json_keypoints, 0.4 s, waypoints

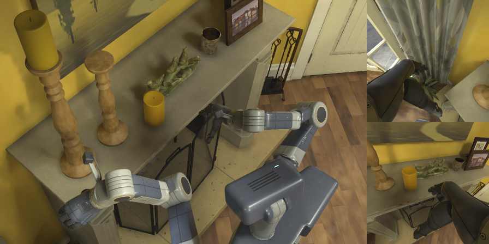R 394 -256 211, 34 36 -87, 72 -69 0, 96, tips 15 -12 123, 21 106 124, 4 106 125, -13 107 122, -28 104 102. L 485 242 314, 40 -27 -88, -31 -94 15, 96, tips 15 12 123, 21 -106 124, 4 -106 125, -13 -107 122, -28 -104 102. Camera -34 495 1466, 33 -47 -82, -79 -61 3
{"right": {"points": [353.0, -299.4, 315.0, 352.0, -216.1, 211.0, 435.8, -296.3, 210.6], "thumb": [14.9, -12.0, 123.1], "index": [21.1, 105.6, 124.2], "middle": [3.9, 106.3, 125.3], "ring": [-12.6, 106.7, 121.6], "little": [-28.1, 104.3, 102.2]}, "left": {"points": [437.8, 274.1, 418.9, 467.7, 187.4, 322.2, 503.3, 296.5, 305.0], "thumb": [15.0, 12.0, 123.1], "index": [21.1, -105.6, 124.2], "middle": [4.0, -106.2, 125.3], "ring": [-12.6, -106.9, 121.5], "little": [-28.2, -104.4, 102.2]}}

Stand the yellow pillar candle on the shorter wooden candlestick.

{"right": {"points": [378.5, -324.2, 234.7, 429.3, -227.4, 158.4, 492.6, -324.3, 165.8]}, "left": {"points": [437.6, 273.8, 418.9, 467.6, 187.0, 322.3, 503.3, 296.0, 305.1]}}
